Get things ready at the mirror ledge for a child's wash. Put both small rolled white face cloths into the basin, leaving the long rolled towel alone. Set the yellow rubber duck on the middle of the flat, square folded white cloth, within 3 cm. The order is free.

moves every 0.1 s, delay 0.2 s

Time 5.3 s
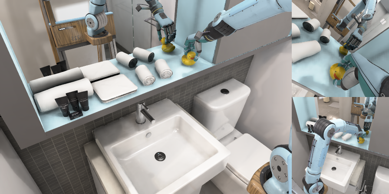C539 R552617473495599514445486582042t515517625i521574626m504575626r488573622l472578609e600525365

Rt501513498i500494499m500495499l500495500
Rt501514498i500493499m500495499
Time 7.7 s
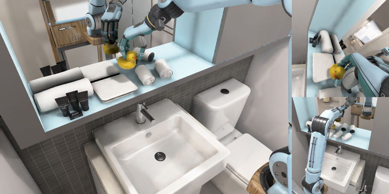C539 R483596430487599505401486507041t515518624i521572626m504575625r488567622l472569609e587527364

R478535486t501511498m500495499
R488533491i500494499
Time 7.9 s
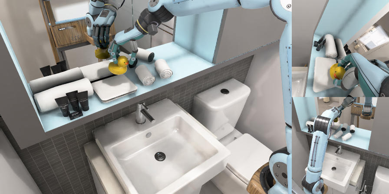C539 R477599426486599503401486499041t515518624i521572626m504575625r488567622l472569609e583529369

R495527495
R499516498
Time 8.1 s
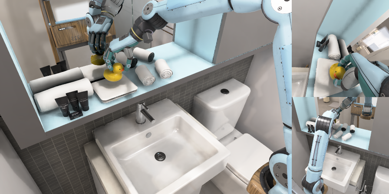C539 R473605423487599503401487494041t515518624i521572625m504575625r488567622l472569609e580531372

R500507499500500501500
hold
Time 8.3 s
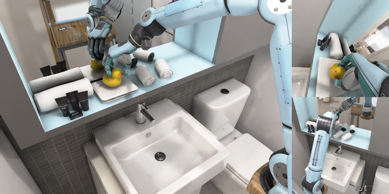C539 R471610422487599503401487494041t515518624i522573625m504575626r488567622l472569609e579533374

hold
hold
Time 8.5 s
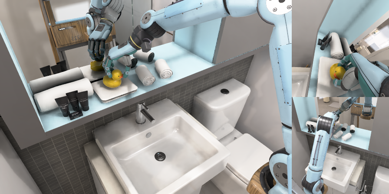C539 R471612422486599503401486494041t515518624i522572626m504575626r488567622l472569609e579533375

R500499499t501508499i499496499m500496499
R500498499t500502500i500499500m500499500
Rt500499500i500501500m500501500
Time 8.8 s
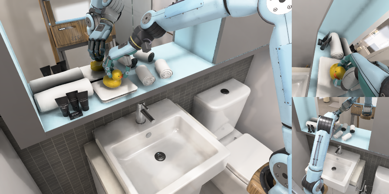C539 R471612422486599503401486494041t515518624i522572626m504575626r488567622l472569609e579533375

Rr500501500l500501500
Ri500501500m500501500r500502500l500502500
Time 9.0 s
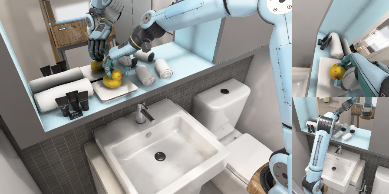C539 R471612422486599502401486494041t515518624i521573625m504575625r488567622l472569609e579533375

Rt500499500i500501500m500501500
Rt500497500i500503500m500504500r500504500l500504500
Rt500493500i500508500m500507500r500509500l500509500
Rt500491500i500511500m500509500r500515500l500515500
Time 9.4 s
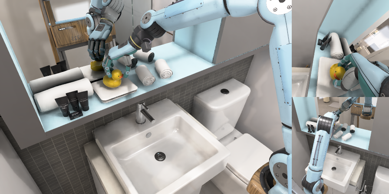C539 R471612422486599502401486494045t515516624i522574626m504576626r488569622l472571609e579533375

Rt500494500i500509500r500513500l501512500
R502499499r500510500l501507500
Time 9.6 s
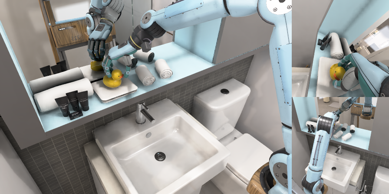C539 R471612422486599502401486494050t515513624i522577626m504580626r488572622l472574609e579533375

hold
Rr500502500l500502500
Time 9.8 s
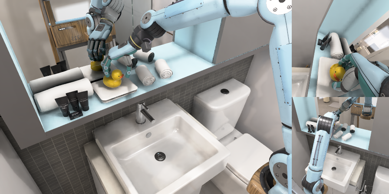C539 R471612422486599502401486494062t515508624i522584626m504585626r488582622l472585609e579533375

Rl500502500
hold
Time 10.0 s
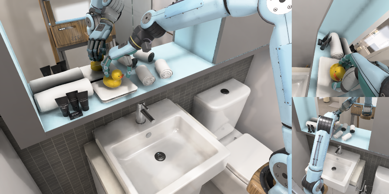C539 R471612422486599502401486494064t515507624i522586626m504586626r488587622l473587609e579533375

hold
R502487499t500497500i499504500m500503500r500503500l500503499
R504476500t500494500i499507500m500507500r500507500l500506498
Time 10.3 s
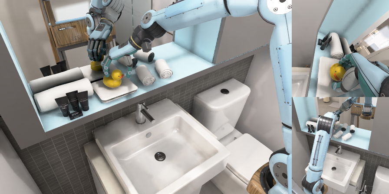C539 R471612422486599502401486494064t515507624i522586626m504586626r488587622l473589609e579533375

R512466504501498499500t500491500i500510500m500510500r500510500l500508497
R521467509502495498500t500489500i500510500m500511500r500511500l500508496
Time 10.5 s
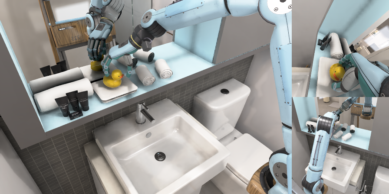C539 R472612422486599502401486494065t515507624i521587626m504587626r488587622l473589609e579533375

R533477517504491496500t500490500m500509500r500509500l499507497
R542490523506487495500i500505500
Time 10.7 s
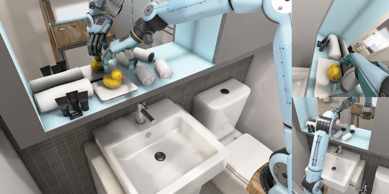C539 R474605423486599503401486492080t515500624i521595626m504594626r488595622l473595607e581532373

R548502528506485494500l499504498
R548509529506485494500
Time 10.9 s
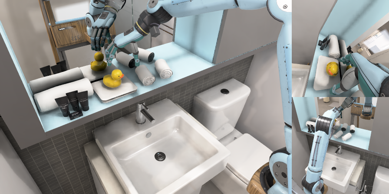C539 R478601425487599504401488488090t515494624i521599626m504599626r487600622l473597606e583531372

R543516526506485495500
R535520521505487495500
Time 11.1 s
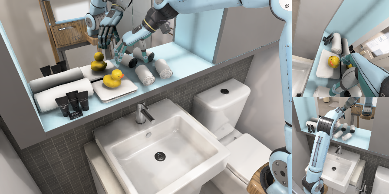C539 R488601432491599508403493477095t515492624i521602626m504601626r487602622l472600605e585531373

R524524516504491496500
R515524511
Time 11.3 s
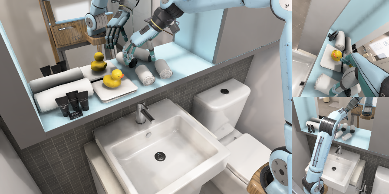C539 R495604437493599511405497468095t515492624i521602626m504601626r487602622l472600605e588532376

R507517505
hold
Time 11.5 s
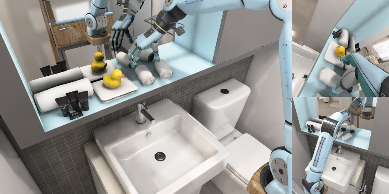C539 R499609440495599513407500464095t515492624i521602626m504601626r487602622l472600605e589533379

R501501500
hold
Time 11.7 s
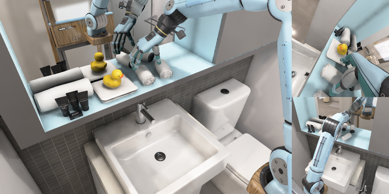C539 R500612441495599513407500463095t515492624i521602626m504601626r487602622l472600605e589534380

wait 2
R499509499t500503500i500499500m500498500r500498500l500497502
R497519500t500507500i500496500m500494500r500494500l500494503
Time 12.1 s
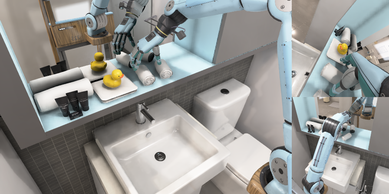C539 R500612441495599513407500463095t515492624i521602626m504601626r487602622l472600605e589534381

R496528500t500510500i500493500m500491500r500491500l500491504
R496529500t500510500i500491500m500489500r500490500l501491503
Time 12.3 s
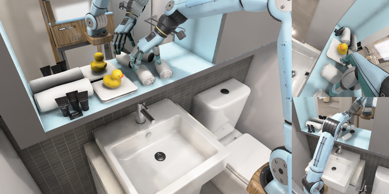C539 R500613441495599513407500463094t515492624i521601626m504601626r487602622l472599605e589534381

R497525500t500511500i500490500m500489500r500489500l501490502
R498519500t500511500i500490500m500489500r500489500l500490500
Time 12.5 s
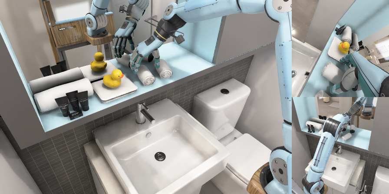C539 R500616441495599513407500463086t515497625i521598626m504597626r488598622l472595607e588535383

R499511499t500511500i500490500m500489500r500489500l500490500
R499505499t500510500i500490500m500489500r500489500l500497500
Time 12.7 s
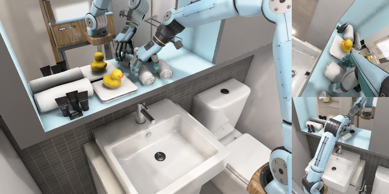C539 R499622441495599513407500463070t515505625i521591626m504589626r488590622l473587609e588537385

Rt500508500i500490500m500494500r500495500l500497500
R500501499t500498500i500496500m500494500r500495500l500498500
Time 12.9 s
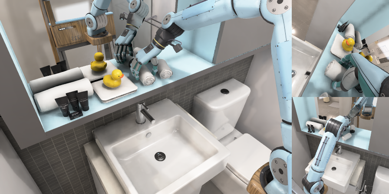C539 R499625442495599513407500463057t515511625i521584626m504582626r488583622l473580609e587537386

Ri500495499
Rt500505499i500497499m500497499r500495499l500496500
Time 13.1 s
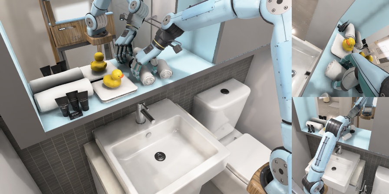C539 R498625441495599513407500463053t515512625i521580626m504579626r488578622l473579609e587538386

Rt501513499i500494499m500497499
Rt501518498i500493499m500496498
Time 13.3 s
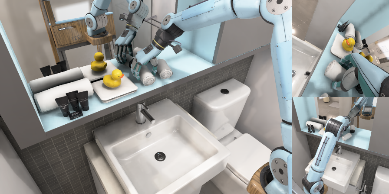C539 R498625441495599513407500463054t515509625i521578626m504577626r488576622l473577609e587538386

Rt501517498m500495499r500497500
Rt500517498i500492499r500496500l500499500
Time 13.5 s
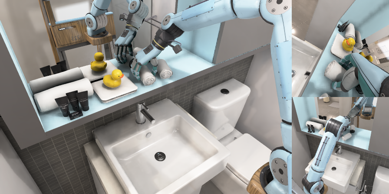C539 R498625441495599513407500463053t515509624i521577625m504577626r488575622l473575609e587538386

R501494499m500494499l500498500
R502482497
R507470492i500492499r500496500
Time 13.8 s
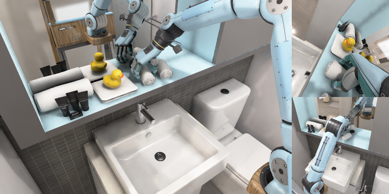C539 R498625442495599513407500463050t516512624i521577625m504577625r487574622l473574609e587538386

R515461483t500517498
R526464471500500499500i500492499
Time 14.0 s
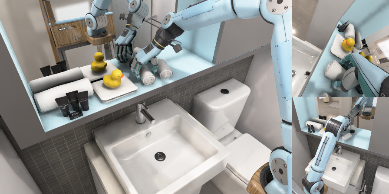C539 R498624441495599513407500463049t516512624i521576625m504576625r487574622l473572609e588537385

R536475460501500498500
R543489453501500497500l500499500
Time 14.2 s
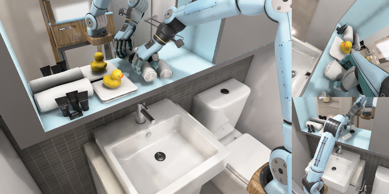C539 R500618439495599513407500463049t516512624i521576625m503576625r487573622l473572609e589534381

R548501451501500497500
R549513454501500496500
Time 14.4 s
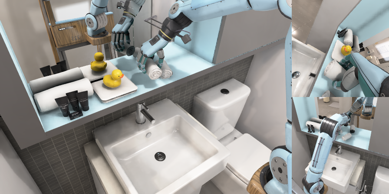C539 R504613435496599513407501463049t516512624i521576625m503576625r487573622l473572609e593530374

R547525458501500496500
R542538467501500496500
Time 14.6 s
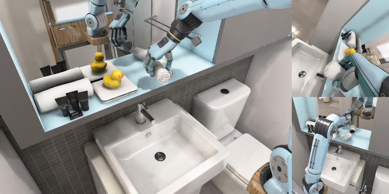C539 R514612425498599514407503463049t516512624i521576625m503576625r487573622l472572609e596525364

R536550477501500496500
R529558488501500496500
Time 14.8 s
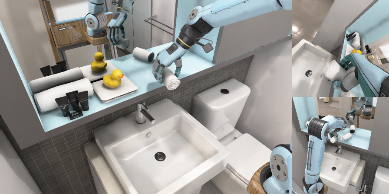C539 R522616418500599515407505463049t516512624i521576625m503576625r487573622l472571609e598522355

R522563496501500496500
R518566502501500497500
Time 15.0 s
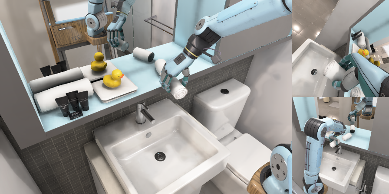C539 R529624414502599516407508464049t516512624i521576625m503576625r487573622l472571609e599522352

R515567505501500497500
R514567506501500497500
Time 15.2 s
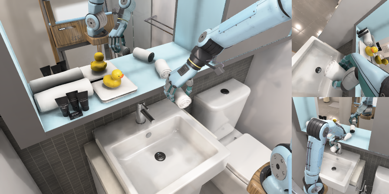C539 R533632413503599516407509464049t516512624i521576625m503576625r487573622l472571609e600523357

R512567506501500497500e500526557
R511567506502500497500
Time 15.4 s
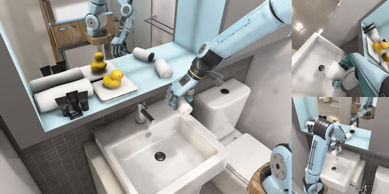C539 R536646414506598517408512464049t516512624i521576625m503576625r487573622l472571609e600526365

R509567507502500497500
R507567507
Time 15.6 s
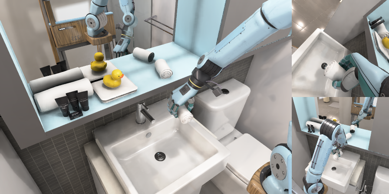C539 R538658415507598517408513464049t516512624i521576625m503576625r487573622l472571609e600530375

R504568508501499498500
R502568508
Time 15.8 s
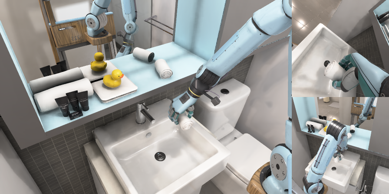C539 R540670417509598518408516464049t516512624i521576625m503576625r487573622l472571609e600536386

R500568509
R498567509
